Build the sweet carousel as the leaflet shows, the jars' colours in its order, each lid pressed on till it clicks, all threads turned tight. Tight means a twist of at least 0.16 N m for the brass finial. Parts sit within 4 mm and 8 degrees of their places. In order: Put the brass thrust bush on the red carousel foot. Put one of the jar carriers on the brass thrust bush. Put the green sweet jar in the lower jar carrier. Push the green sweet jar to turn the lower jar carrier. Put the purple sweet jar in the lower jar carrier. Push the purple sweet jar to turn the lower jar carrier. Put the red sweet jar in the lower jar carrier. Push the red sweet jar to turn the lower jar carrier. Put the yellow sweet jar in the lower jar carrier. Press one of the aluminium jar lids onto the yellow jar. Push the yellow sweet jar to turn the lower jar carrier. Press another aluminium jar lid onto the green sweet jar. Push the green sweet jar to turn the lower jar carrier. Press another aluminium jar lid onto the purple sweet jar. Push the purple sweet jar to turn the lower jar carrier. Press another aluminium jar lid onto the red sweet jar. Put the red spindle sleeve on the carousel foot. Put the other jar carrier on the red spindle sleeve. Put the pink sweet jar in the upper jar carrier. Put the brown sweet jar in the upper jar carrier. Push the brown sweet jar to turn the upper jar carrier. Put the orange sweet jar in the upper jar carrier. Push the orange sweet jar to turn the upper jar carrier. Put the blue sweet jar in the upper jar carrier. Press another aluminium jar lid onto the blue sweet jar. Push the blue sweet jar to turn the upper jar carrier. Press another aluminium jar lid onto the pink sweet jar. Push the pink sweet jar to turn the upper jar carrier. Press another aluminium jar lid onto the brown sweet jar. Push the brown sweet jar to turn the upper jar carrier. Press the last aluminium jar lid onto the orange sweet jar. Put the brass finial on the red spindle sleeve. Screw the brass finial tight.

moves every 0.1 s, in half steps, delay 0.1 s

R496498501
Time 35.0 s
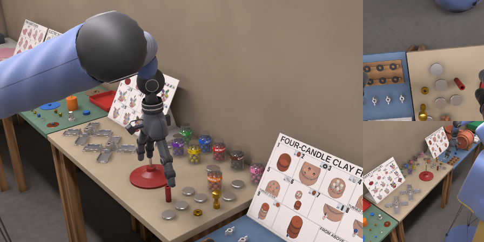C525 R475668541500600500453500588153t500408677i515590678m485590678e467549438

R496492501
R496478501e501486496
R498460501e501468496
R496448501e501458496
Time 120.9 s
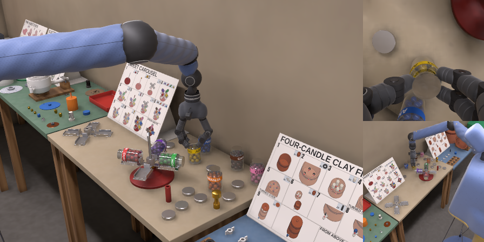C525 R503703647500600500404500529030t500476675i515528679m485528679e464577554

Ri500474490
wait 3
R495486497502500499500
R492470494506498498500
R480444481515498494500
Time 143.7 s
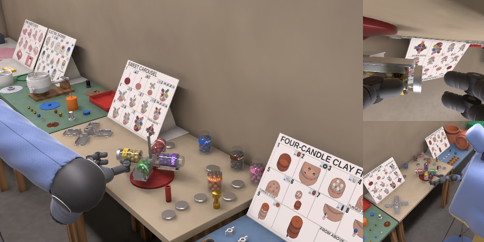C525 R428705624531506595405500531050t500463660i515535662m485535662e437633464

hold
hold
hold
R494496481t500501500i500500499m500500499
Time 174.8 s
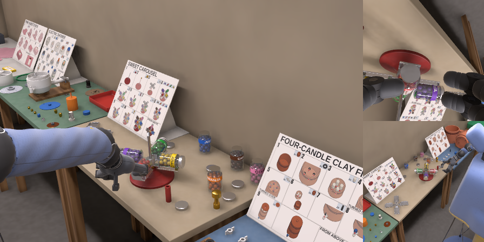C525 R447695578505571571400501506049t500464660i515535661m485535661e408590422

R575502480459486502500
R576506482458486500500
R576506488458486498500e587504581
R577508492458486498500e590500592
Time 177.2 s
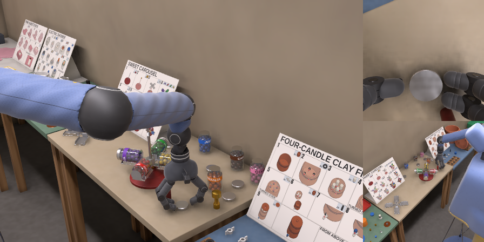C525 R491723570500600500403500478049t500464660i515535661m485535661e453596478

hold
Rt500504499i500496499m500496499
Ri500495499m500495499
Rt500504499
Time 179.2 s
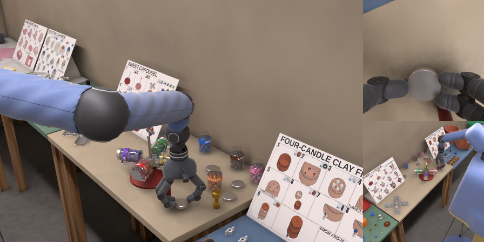C525 R489719569499600506402500480035t500470658i515528660m485528660e449595471

R462474484535512506500i500496499m500496499
R456478484538512508500t500505498
R454482486539512505500t500506498i500495499m500495499
R455484488541514504500t500507497m500495498
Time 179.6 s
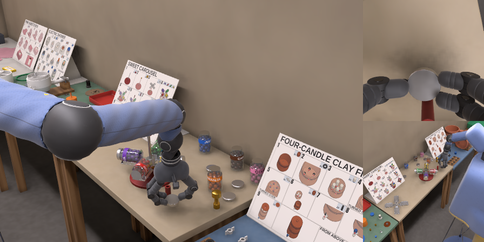C525 R482715567497596527401500487035t500470659i515528660m485527660e440595456

R454484486540514503500i500494498m500494498
R454482486540512503500
R453484489540512503500
R453486491542514500500
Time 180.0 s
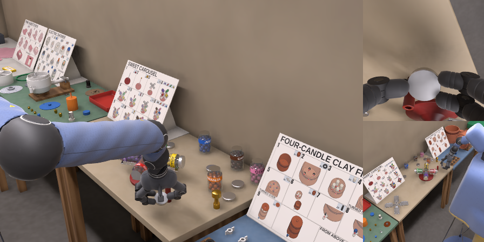C525 R473712566498585552400500496035t500470659i515527660m485527660e424594437

R452486491541514498500
R452486493541514498500
R451484498541512498500
R452484500541512496500
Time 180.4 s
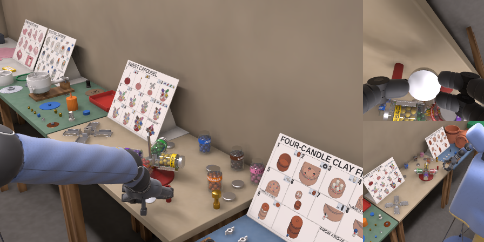C525 R464709565505568573400500506035t500470659i515527660m485527660e410591424

R453484504540514494500
R455486509540514494500
R457486517540514494500
R464486525539514492500
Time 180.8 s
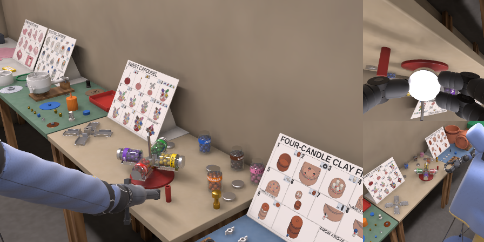C525 R454705567515542589401500517035t500470659i515527660m485527660e405590420

R468488533539514491500
R475492537539512491500
R482496539539512491500
R489500533531510491500e558562554
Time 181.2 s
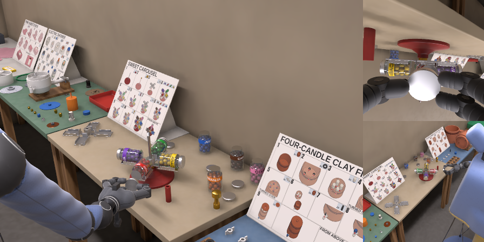C525 R450703575525517595403500525035t500470659i515527660m485527660e414600428

R492502523521508494500
R495498512513506496500
R495500504
hold
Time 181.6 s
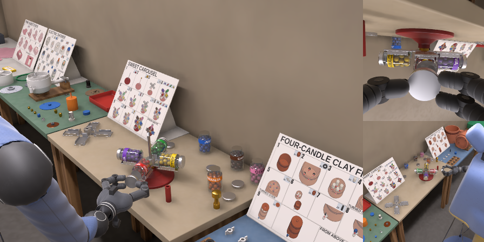C525 R449703577529507595404500529035t500470659i515527660m485527660e419606433

hold
hold
hold
R500496508494502502500t500511496i500491497m500492497
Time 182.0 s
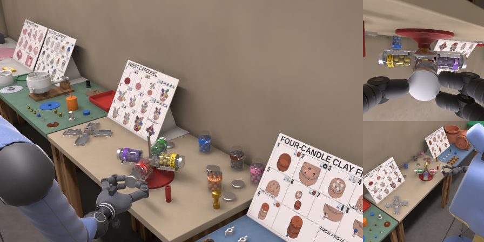C525 R449703578529506595404500529035t500470659i515527660m485527660e420607434

R501494518488502503500t500514493i500489495m500489495
R503494530483502505500i500488495
R503494539479504506500t500515493m500488495
R505492536479504506500
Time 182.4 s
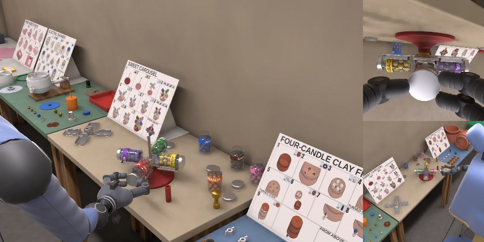C525 R450703582531515594405500531035t500471659i515527660m485527660e419605433

R503494524485502505500
R503496516490500503500
R502498514496500501500
R501500510500500500500
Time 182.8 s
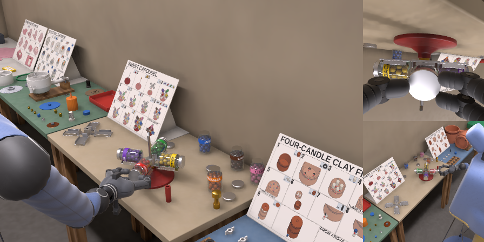C525 R451703587531525592405500532034t500471659i515527660m485527660e419602433

R500504508502500499500
R499506504506500498500
R497508505509500495500
R498506507515500494500
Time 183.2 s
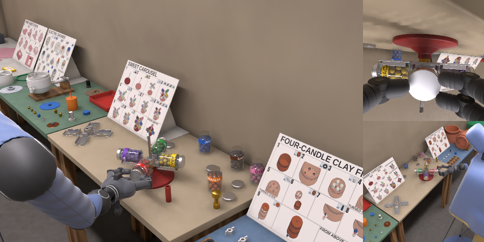C525 R452704589532522592405500532034t500471659i515527660m485527660e421604435

R500504508519500492500
R502500512521500492500
R502498512517500493500
R499498511510500497500
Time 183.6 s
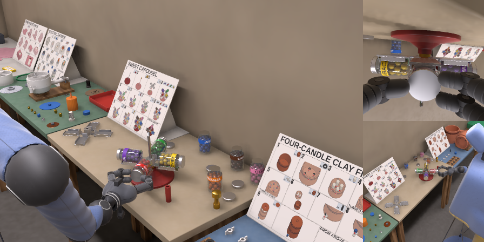C525 R452705590532508594405500532034t500471659i515527660m485527660e425611440

hold
hold
hold
R501504510494500502500t500519490i500484493m500484494
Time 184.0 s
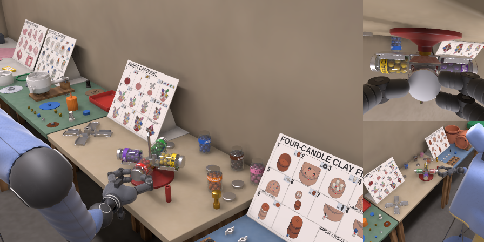C525 R452705590532506594405500532035t500471659i515527660m485527660e426614442

R502508514490500503500t500520489i500483492m500483493
R503508516490500503500
R504506520492500502500
hold
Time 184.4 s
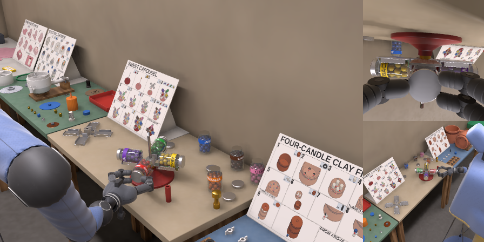C525 R453706591533510594406500533035t500471658i515528661m485528659e426612441

hold
R498496509504500499500
R497490503510500497500t500515494i500487494m500486496
R496490501507500496500t500505498i500495498m500495498
